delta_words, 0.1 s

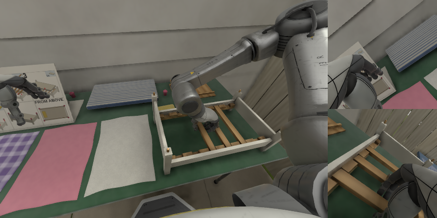R 172 441 309, 0 100 0, 98 0 21, 33, tips 15 26 134, 25 75 136, 7 75 135, -11 76 131. L -435 276 275, 0 100 0, 21 0 -98, 104, tips 9 10 133, 25 -112 135, 6 -113 135, -11 -113 131. Base. Head -12 46. Camera 508, 0 72 69, 100 0 0

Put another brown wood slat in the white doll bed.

R up 5 away 1 close 1t500500500i500501499m500500500r500500500 L right 0 B500500500 E500500
